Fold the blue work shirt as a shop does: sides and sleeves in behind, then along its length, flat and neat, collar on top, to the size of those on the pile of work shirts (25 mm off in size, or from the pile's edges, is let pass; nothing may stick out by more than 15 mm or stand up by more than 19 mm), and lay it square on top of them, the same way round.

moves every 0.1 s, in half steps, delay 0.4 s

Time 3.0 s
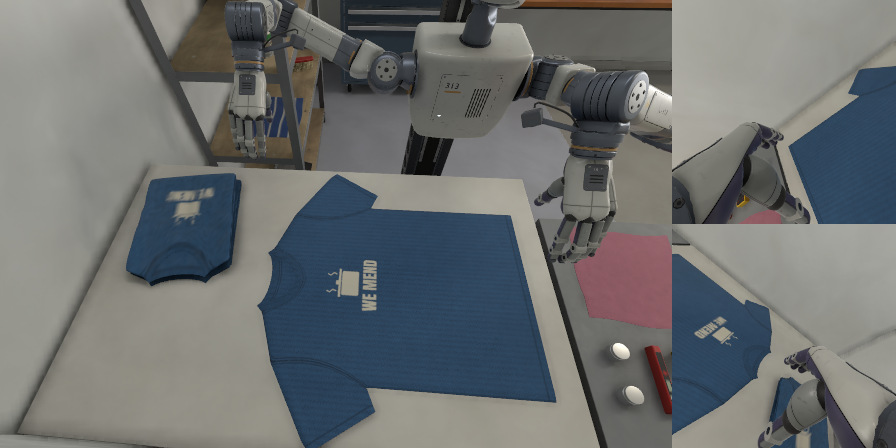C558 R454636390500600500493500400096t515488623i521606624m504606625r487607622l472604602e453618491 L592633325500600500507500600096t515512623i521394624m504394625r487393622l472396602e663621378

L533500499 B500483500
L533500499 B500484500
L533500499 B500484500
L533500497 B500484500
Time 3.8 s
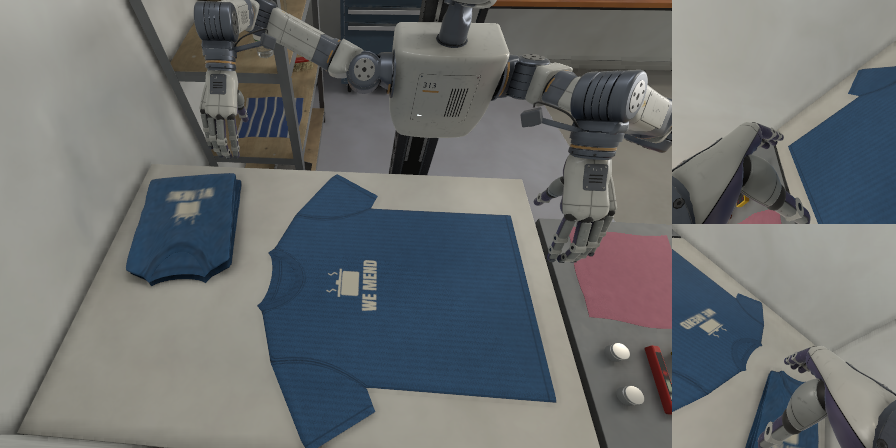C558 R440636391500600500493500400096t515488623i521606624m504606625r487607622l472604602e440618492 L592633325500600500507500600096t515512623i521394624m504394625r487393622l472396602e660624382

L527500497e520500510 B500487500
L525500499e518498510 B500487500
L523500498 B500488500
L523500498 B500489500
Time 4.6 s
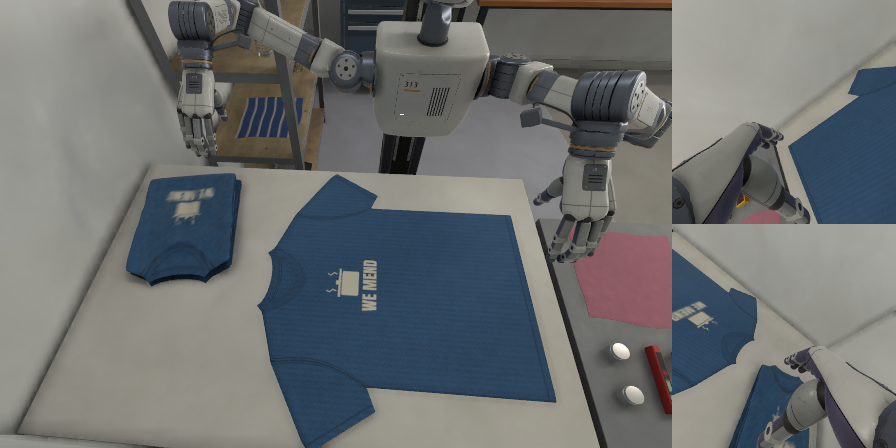C558 R428636392500600500493500400096t515488623i521606624m504606625r487607622l472604602e428618493 L592633325500600500507500600096t515512623i521394624m504394625r487393622l472396602e656626387

L515500499 B500493500
L511500498 B500494500
L508500500 B500496500
L508500500 B500497500
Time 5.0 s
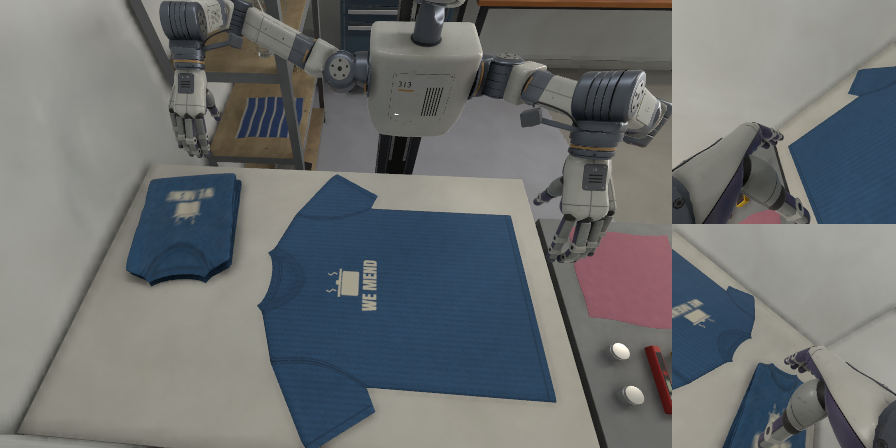C558 R423636392500600500493500400096t515488623i521606624m504606625r487607622l472604602e423618493 L592633325500600500507500600096t515512623i521394624m504394625r487393622l472396602e654627388

L506500499
hold
hold
hold
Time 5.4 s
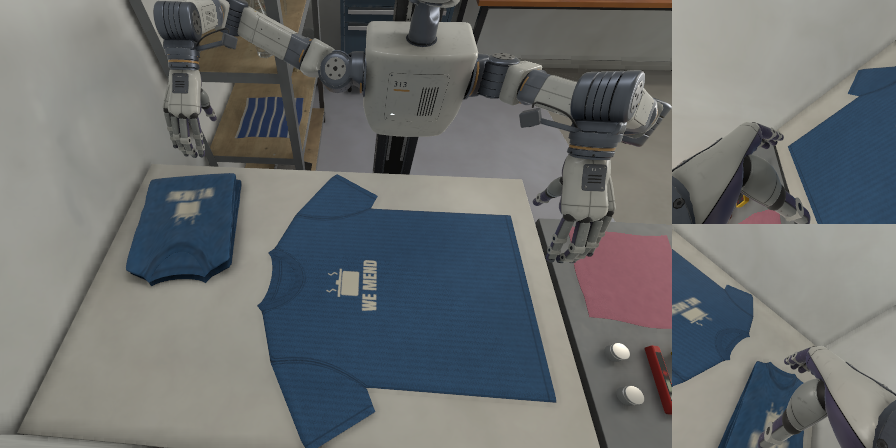C558 R421636393500600500493500400096t515488623i521606624m504606625r487607622l472604602e421618493 L592633325500600500507500600096t515512623i521394624m504394625r487393622l472396602e653627389

hold
R509508496t500508501i500493501m500492500r500492500l500494503 L507508507t500492501i500507501m500508500r500508500l500506503
R521516488t500512501i500488501m500488500r500488500l500491505 L513518517t500489501i500512501m500512500r500512500l500509505
R532524484t500514501i500486501m500488500r500488500 L520528524t500486501i500514501m500512500r500512500
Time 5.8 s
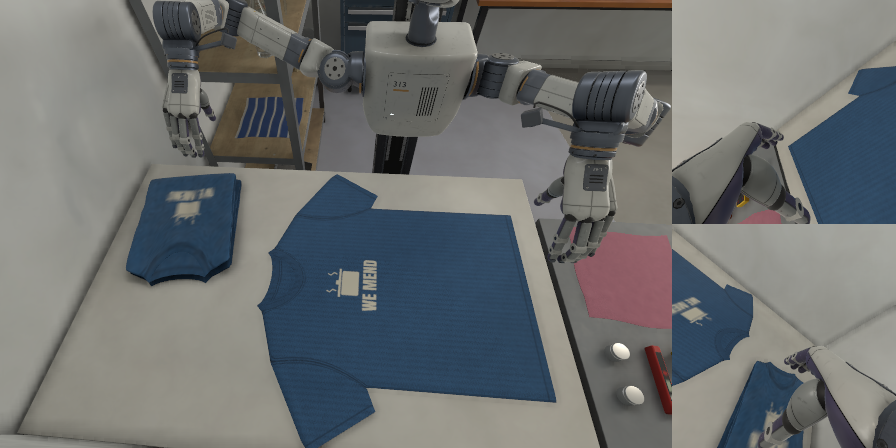C558 R421636393500600500493500400096t515488623i521606624m504606625r487607622l472604602e421618493 L592633325500600500507500600096t515512623i521394624m504394625r487393622l472396602e654627389

R538530481t500512500i500489500m500488500r500488500l501494503 L525534529t500488500i500511500m500512500r500512500l501506503
R543538478t500505500i500498500m500499500r500494500l501494502 L528540532t500495500i500502500m500502500r500506500l501506502
R546542477t501518500i500492500m500495500r500494500l501493502 L528546534t500482500i500508500m500505500r500506500l500507502
R548548475t500505500i500499500m500498500r500497500l500496501 L531552539t500495500i500501500m500501500l500504501
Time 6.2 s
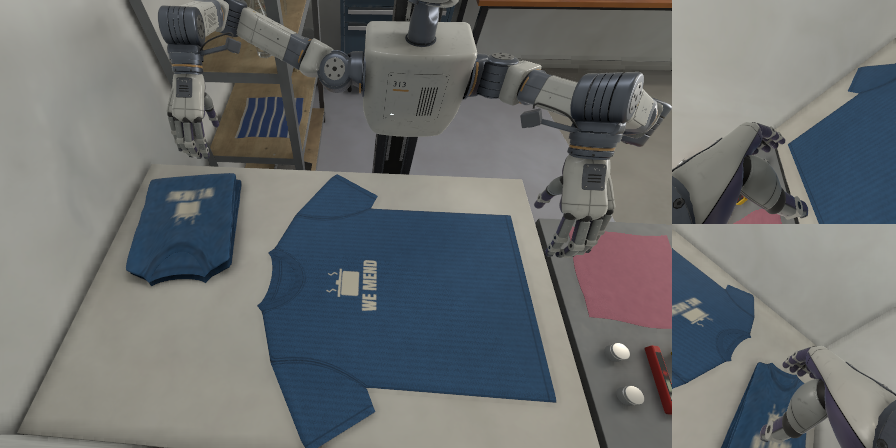C558 R424638391500600500493500400083t515498624i521595626m504597625r488597622l472597606e420618492 L594635328500600500507500600083t515503624i521405626m504403625r488403622l472403606e656628390

R550552473t501516499i500491500m500493500 L533558539t501483499i500509500m500506500
R552558474t499494500i500501500m500497500l499500500 L533564539t500506500i500500499m500503500l500499500
R552562474i500501500e492500470 L533566539i500499500l500499500
R548564475l500501500 L531568539
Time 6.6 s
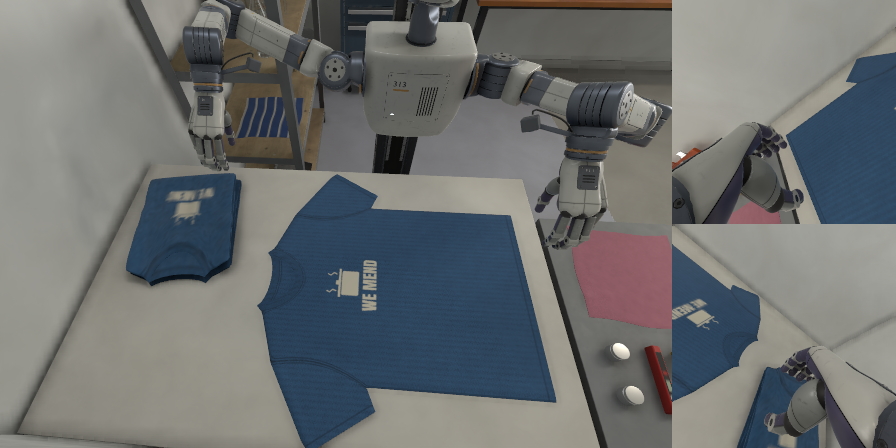C558 R434648386500600500493500400057t516515625i521585626m504588625r488587622l474585610e419618489 L601646336500600500507500600057t515486625i521415626m504412625r488413622l473415610e667636398

R546568475l500501500 L531570539l499498499
R546570477 L530574535
R541572478l500502499 L526574532l500499499e534518556
R537570479 L523574529l500499500e530512555
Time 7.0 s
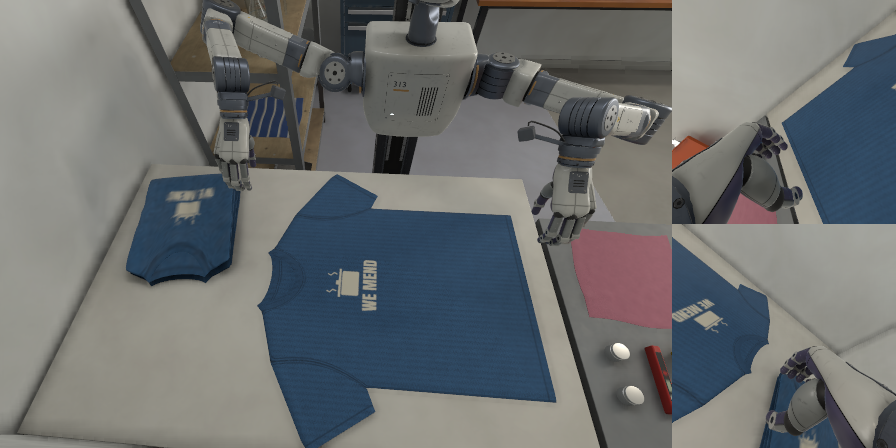C558 R445661380500600500493500400060t515510625i521585626m504585625r488586622l473583611e417618482 L608660345500600500507500600061t515490625i521415626m504415625r488414622l473414610e677643408

R534570482l500501499 L523572527l500499500
R530568484l500501500 L521572525
R528568485l498506498 L518570520l499498499
R523564488 L515566517
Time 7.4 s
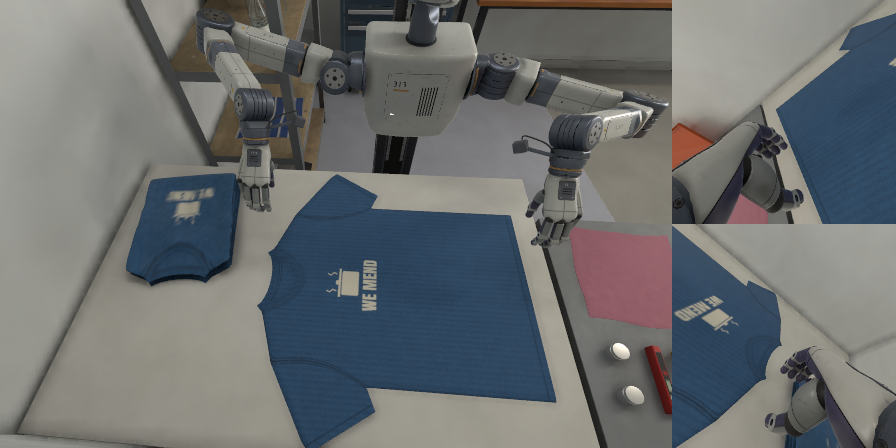C558 R454675375500600500493500400061t514509625i521585626m504585625r488586622l474584611e415622474 L613674351500600500507500600062t515491625i521414626m504415625r488414622l474416611e683647417

R518562489 L513562515l500499499
R514556491l500501500 L512556513l500499500
R512550492 L508550510l499495498
R509540496 L507540507
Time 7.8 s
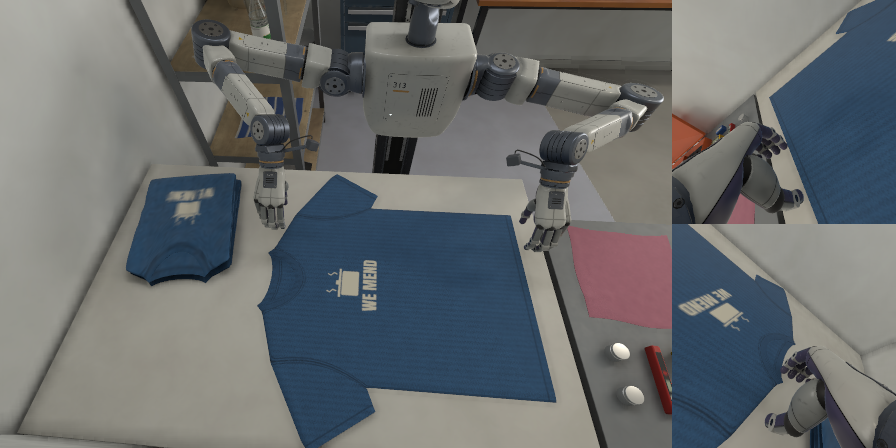C558 R461692372500600500493500400061t514509625i521585626m504585625r488586622l473584610e414624462 L618692357500600500507500600062t515492625i521414626m504415625r488414622l473416611e688651429

R507532497l500502499 L505530505
R504518499 L502518502l500499500
hold
Rl500501500
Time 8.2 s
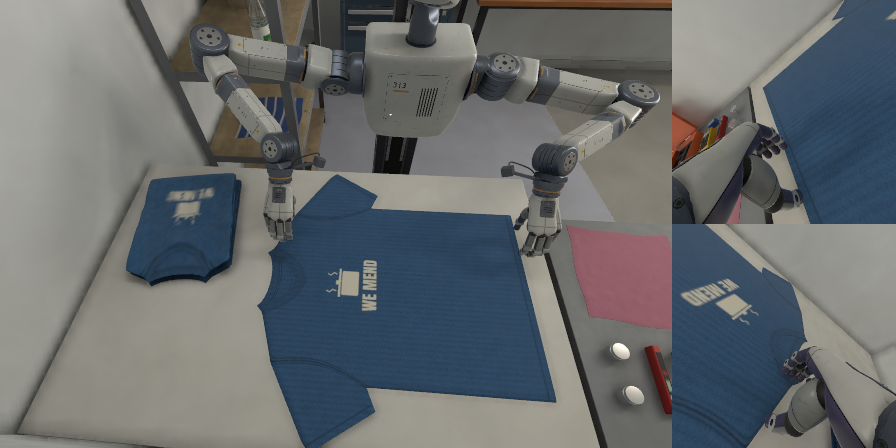C558 R463702370500600500493500400061t514509625i521585626m504585625r488586622l473585610e415624456 L619702359500600500507500600062t515492625i521414626m504415625r488414622l473416611e689652432

Rl500501500 Ll499498499
R498502500
R498508498l499502499 L494508499
R499516496 L490516500l500499500
